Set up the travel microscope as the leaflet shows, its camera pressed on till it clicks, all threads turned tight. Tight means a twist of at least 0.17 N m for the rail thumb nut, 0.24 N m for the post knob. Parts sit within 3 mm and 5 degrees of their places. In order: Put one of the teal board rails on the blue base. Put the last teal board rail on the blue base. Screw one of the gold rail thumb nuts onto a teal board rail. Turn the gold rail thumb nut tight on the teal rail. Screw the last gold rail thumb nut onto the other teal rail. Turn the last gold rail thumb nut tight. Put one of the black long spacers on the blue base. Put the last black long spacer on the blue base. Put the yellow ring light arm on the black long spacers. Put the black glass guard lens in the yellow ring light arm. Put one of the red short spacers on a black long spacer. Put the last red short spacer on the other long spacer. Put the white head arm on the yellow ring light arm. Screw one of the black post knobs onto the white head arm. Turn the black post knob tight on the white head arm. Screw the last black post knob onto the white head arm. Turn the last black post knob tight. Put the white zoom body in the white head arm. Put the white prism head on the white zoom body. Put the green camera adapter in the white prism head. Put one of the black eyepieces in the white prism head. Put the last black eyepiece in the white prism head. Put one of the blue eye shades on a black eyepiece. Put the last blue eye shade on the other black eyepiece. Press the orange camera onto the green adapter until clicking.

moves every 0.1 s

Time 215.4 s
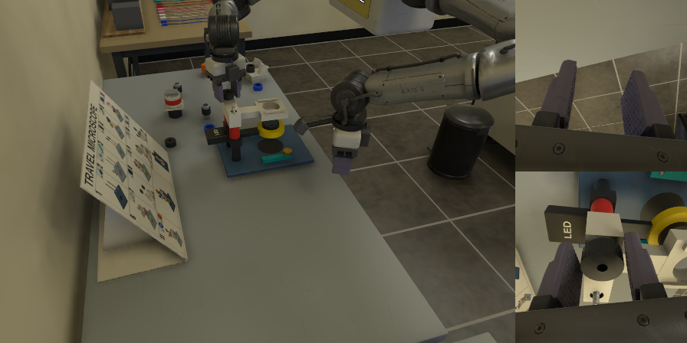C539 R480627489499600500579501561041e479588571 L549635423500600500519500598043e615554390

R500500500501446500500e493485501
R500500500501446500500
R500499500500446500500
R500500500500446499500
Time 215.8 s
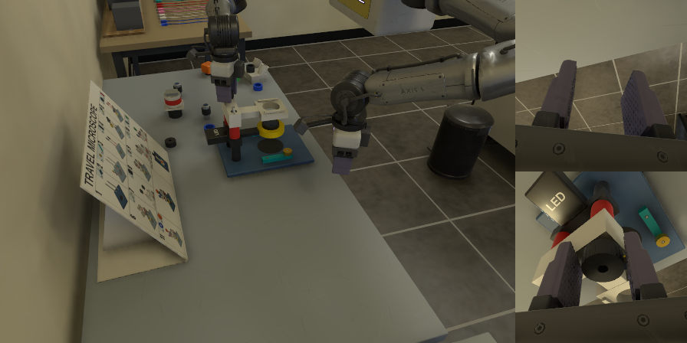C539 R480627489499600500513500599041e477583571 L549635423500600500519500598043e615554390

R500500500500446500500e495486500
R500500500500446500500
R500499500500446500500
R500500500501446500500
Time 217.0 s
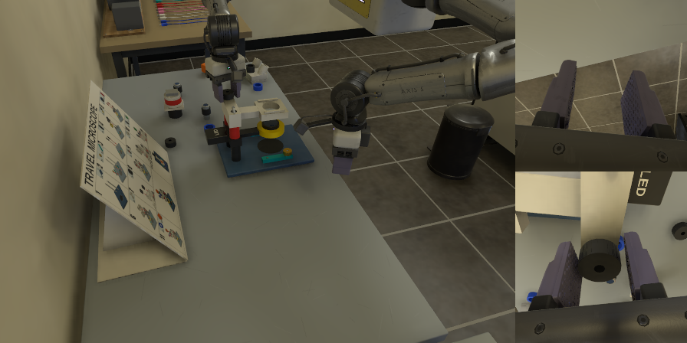C539 R480627489500600500420500439041e474571570 L549635423500600500519500598043e615554390

R500500500501446500500
R500499499500446500500
R500500500500446500500
R500500500500446500500
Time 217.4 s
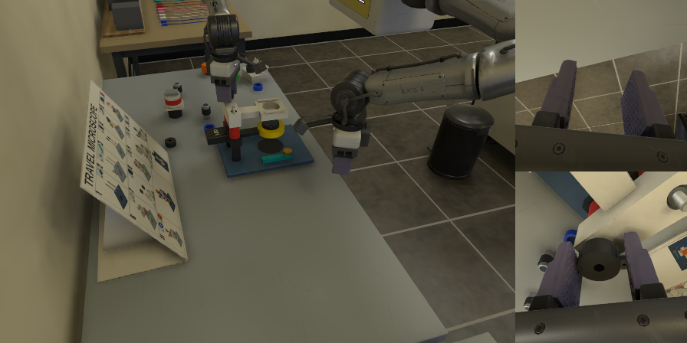C539 R480627489500600500486500401041e473568570 L549635423500600500519500598043e615554390

R500500500500445500500e499492499
R500500500500446500500
R500499500500446500500
R500500500500446500500
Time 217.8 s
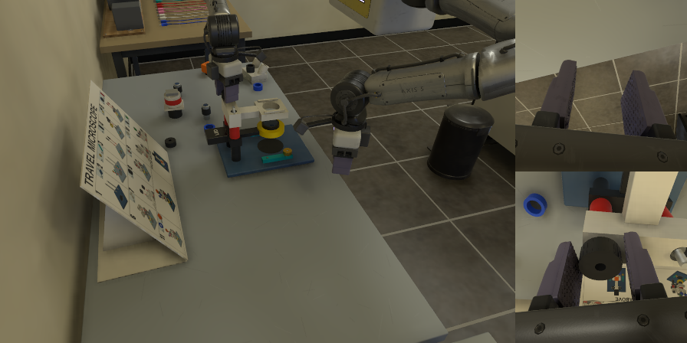C539 R480627489500600500552500415041e473565569 L549635423500600500519500598043e615554390

R500500500500449500500
R500500500500467500500
R500500500
hold
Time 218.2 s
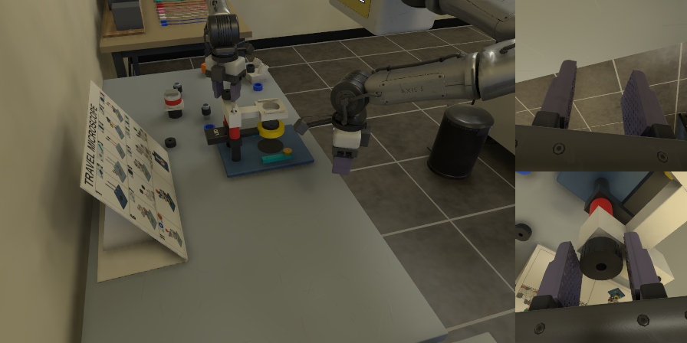C539 R480627489500600500591500458041e473564569 L549635423500600500519500598043e615554390

hold
R500500500500500500487
hold
hold
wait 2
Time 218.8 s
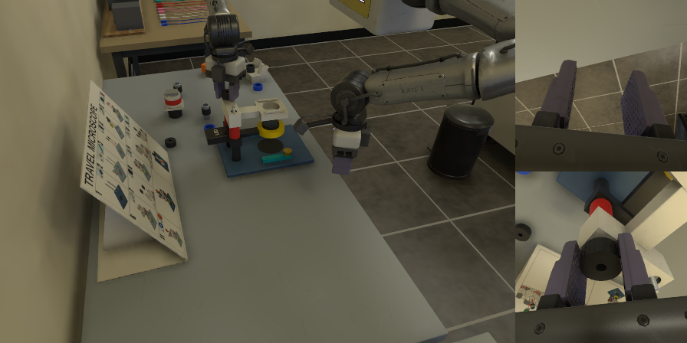C539 R480627489500600500591500458031e473565569 L549635423500600500519500598043e615554390

hold
R499500500500513500500e500498498
R499500500500535500500
R500500500500551500500
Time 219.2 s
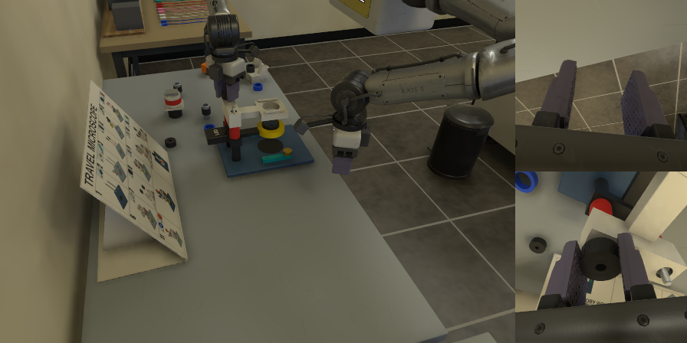C539 R480627489500600500573500431031e473564569 L549635423500600500519500598043e615554390

R500500500500556500500
R500500500500557500500e500502501
R500500500500558500500
R500500500500557500500
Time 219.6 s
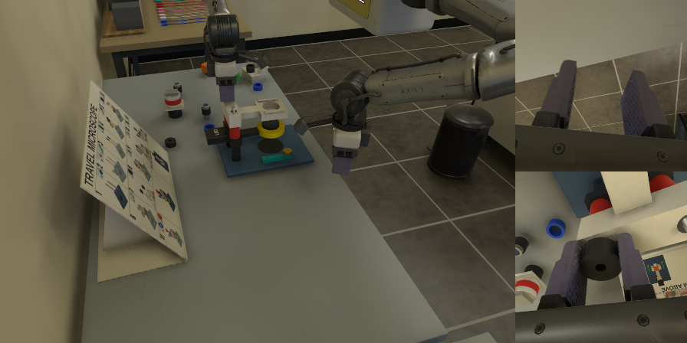C539 R480627490500600500499500400031e473566570 L549635423500600500519500598043e615554390

R500500499500557500500
R500500499500557500500
R500500499500558500500
R500500499500558500500e501505501
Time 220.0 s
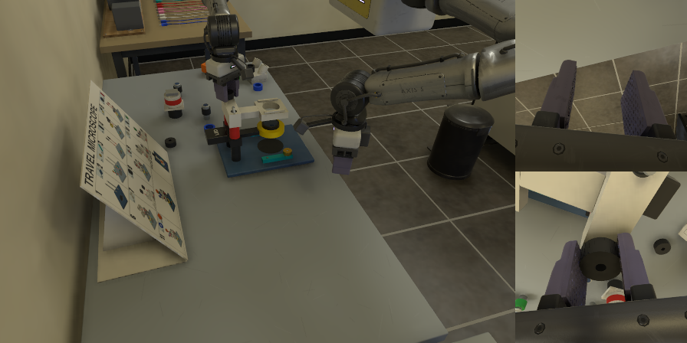C539 R480627490500600500433500426031e473570570 L549635423500600500519500598043e615554390

R500500499500557500500
R500500498500557500500
R499500498499558501500
R499500498499558501500
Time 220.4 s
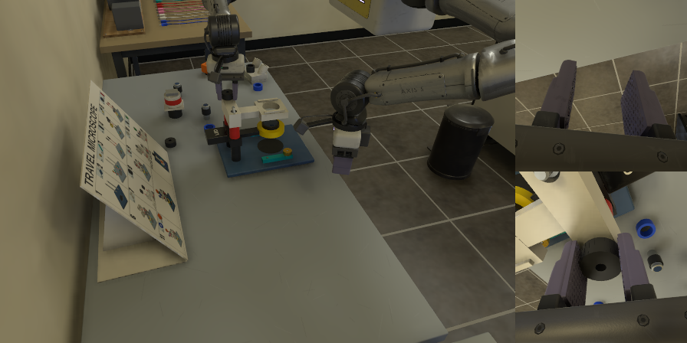C539 R480627490500600500401500510031e474573571 L549635423500600500519500598043e615554390

R499500498500557500500e502507500
R499500498500557500500
R499500498499558500500
R498500498499558501500
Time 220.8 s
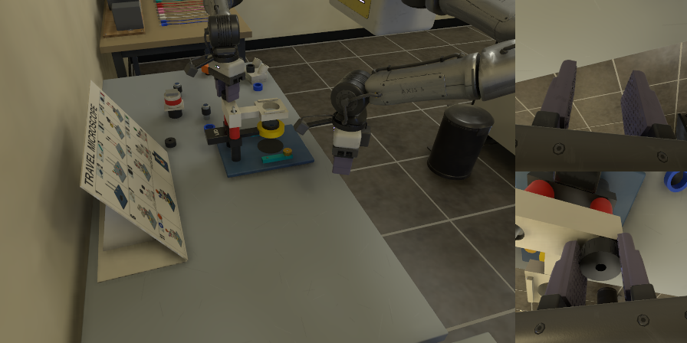C539 R481627490500600500440500580031e475577571 L549635423500600500519500598043e615554390

R498500498500558501500
R498500499500557500500e504511500
R498500499499557500500
R498500499500557501500e504510500
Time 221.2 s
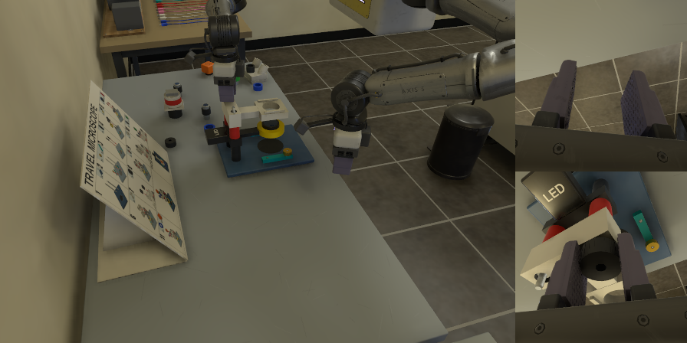C539 R481627489500600500519500598031e477582571 L549635423500600500519500598043e615554390

R498500499500558501500
R498500499500558501500
R498500500499557500500e506514500
R498500500499550500500
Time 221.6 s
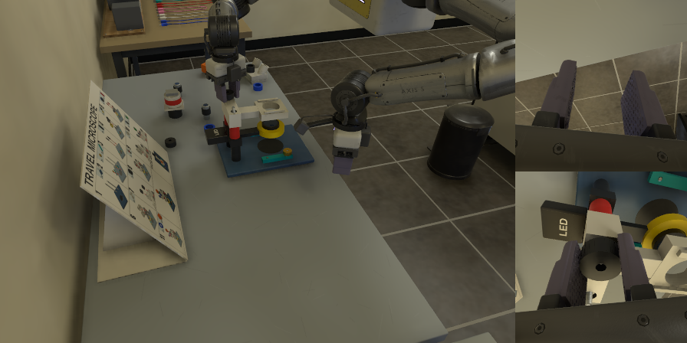C539 R480627489500600500584500553031e479588571 L549635423500600500519500598043e615554390

R498500500500539501500
R499500500500530501500e508515497
R499499499499526501500e526541491
R499500499500523500500e542557483
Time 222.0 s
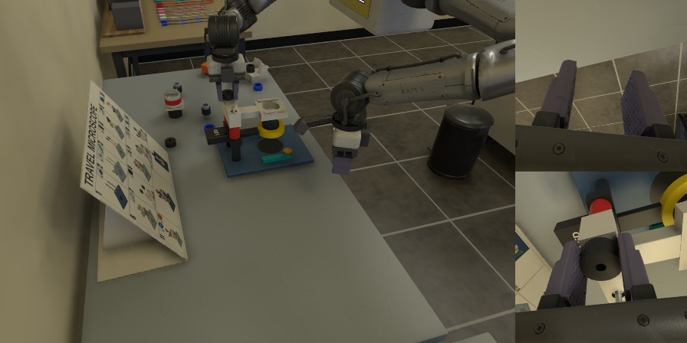C539 R480627489499600500599501513031e485597569 L549635423500600500519500598043e615554390

R499500500500515500500e533539486
hold
hold
hold
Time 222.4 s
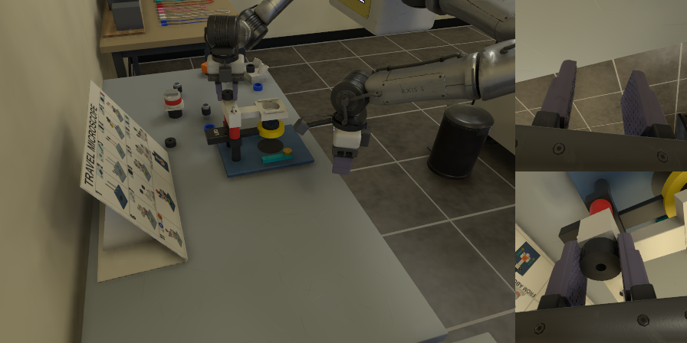C539 R480627489500600500600500504031e493607566 L549635423500600500519500598043e615554390

R499500500500500500510
hold
hold
hold
R500500500500494500500
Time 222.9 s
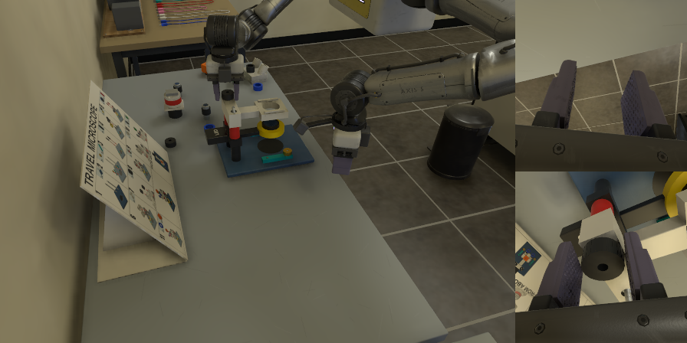C539 R480627489499600500600501503041e493607566 L549635423500600500519500598043e615554390

R501501500500476500500
R500500500500457500500
R500500500500447500500e479476510
R500499500500445500500e471463512
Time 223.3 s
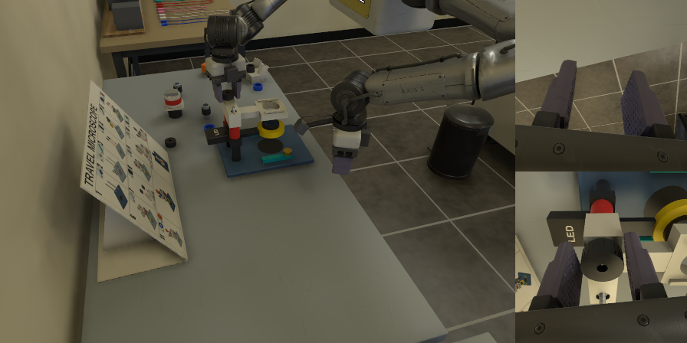C539 R480627489499600500590501544041e488602568 L549635423500600500519500598043e615554390

R499499500500446499500e476465509
R499499500500447499500
R501500500500446499500
R501501500500446500500
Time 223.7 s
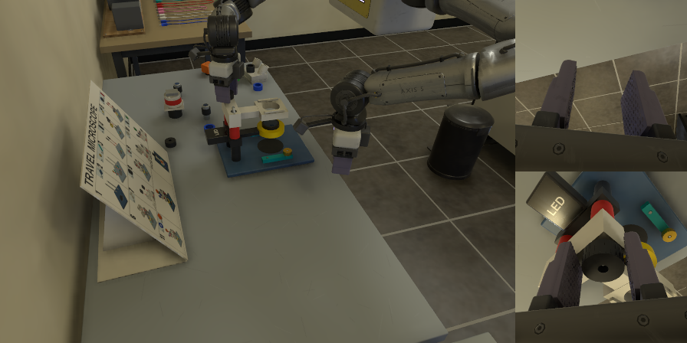C539 R480627489500600500523500597041e481591571 L549635423500600500519500598043e615554390

R500500500500446500500e492484502
R500500500500446500500
R500499500500446500500
R500500500500446500500
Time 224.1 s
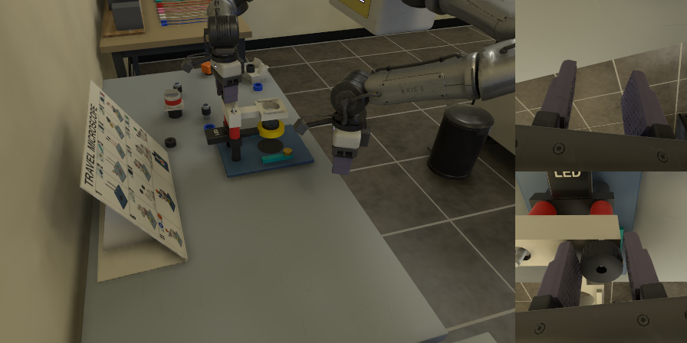C539 R480627489500600500456500590041e478585571 L549635423500600500519500598043e615554390

R500500500501446500500
R500500500500446500500
R500500500500446500500e495487499
R500500500500446500500
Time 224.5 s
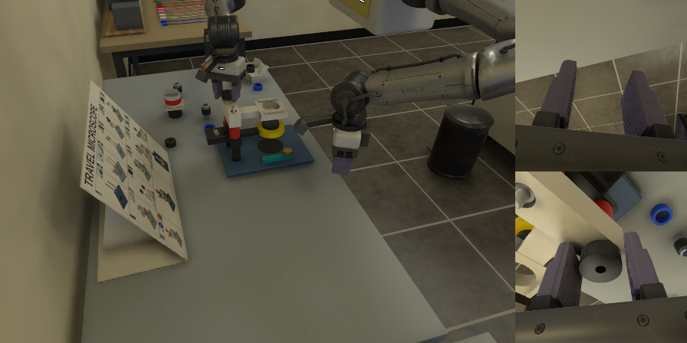C539 R480627489500600500403500523041e476580571 L549635423500600500519500598043e615554390

R500499500500446500500
R500499500500446500500
R500500500501445500500
R500500500501445500500
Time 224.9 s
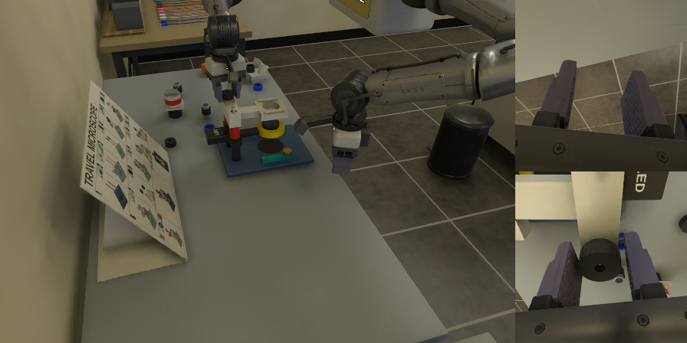C539 R480627489500600500410500456041e475576571 L549635423500600500519500598043e615554390

R500500499500446500500
R500500500500446500500
R500500500500446500500
R500500500500446500500
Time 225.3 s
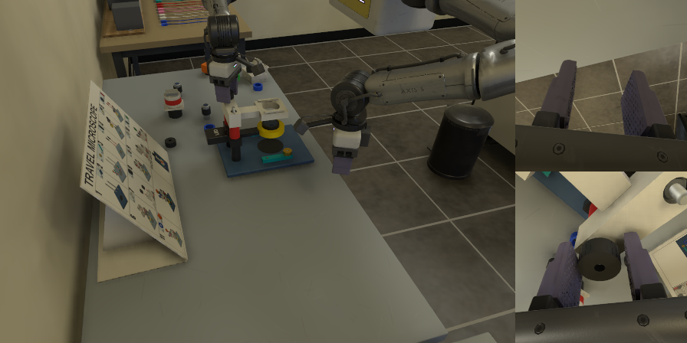C539 R480627489500600500467500405041e474573570 L549635423500600500519500598043e615554390

R500500500500446500500
R500499500500446500500
R500500500500445500500
R500500500500450500500
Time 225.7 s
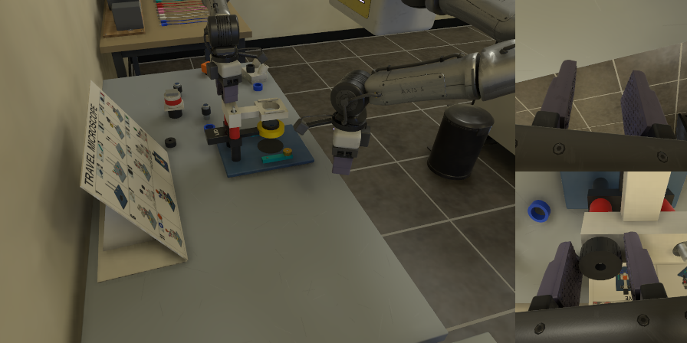C539 R480627489500600500553500415041e473570570 L549635423500600500519500598043e615554390

R500500500500470500500
R500500500500489500500
hold
hold
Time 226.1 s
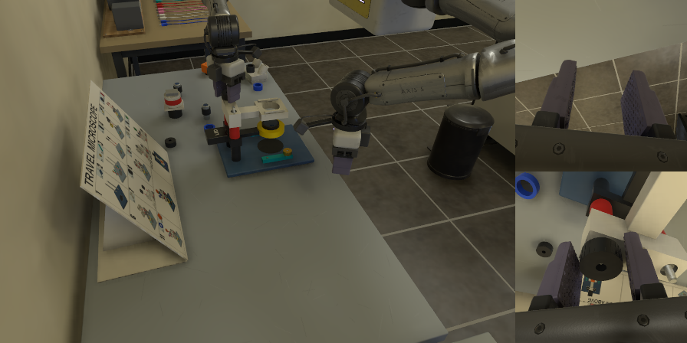C539 R480627489500600500574500432041e473570570 L549635423500600500519500598043e615554390

R500500500500501500487
hold
hold
hold
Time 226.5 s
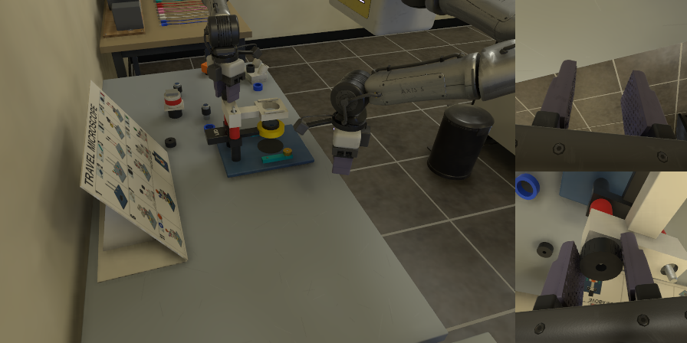C539 R480627489500600500573500432032e473570570 L549635423500600500519500598043e615554390

hold
hold
R500500500500505500500e499496500
R500500500500524500500
